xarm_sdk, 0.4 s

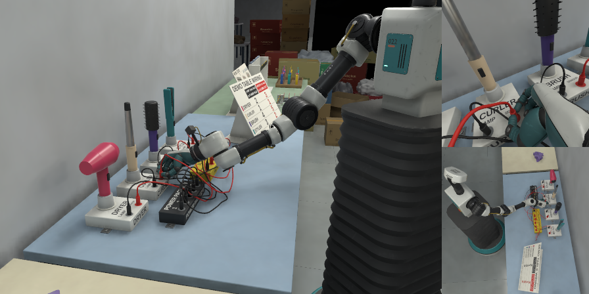R 669 -388 843, 74 15 -66, 20 -98 0, 1, tips 21 35 107, 19 57 108, 6 45 63, -10 43 56, -22 42 51. Base. Camera 1016 751 1379, -43 -84 -34, -89 45 0
arm.set_servo_cartesian([669.1, -387.6, 843.2, -179.8, -49.0, 11.1])
arm.set_gripper_position(12)
arm.move_thumb(21.3, 34.5, 106.6)
arm.move_index(18.8, 56.9, 107.7)
arm.move_middle(6.4, 45.0, 62.9)
arm.move_ring(-10.5, 43.2, 55.7)
arm.move_little(-22.0, 41.8, 50.8)
base.move(0.0, 0.0, 0.0)

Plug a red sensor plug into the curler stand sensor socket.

arm.set_servo_cartesian([668.2, -387.5, 842.9, -179.2, -48.2, 10.6])
arm.set_gripper_position(0)
arm.move_thumb(20.2, 52.5, 95.7)
arm.move_index(21.8, 40.8, 96.8)
arm.move_middle(6.4, 44.0, 64.9)
arm.move_ring(-10.5, 42.2, 57.7)
arm.move_little(-21.6, 41.7, 51.0)
base.move(-0.2, 0.1, 0.0)
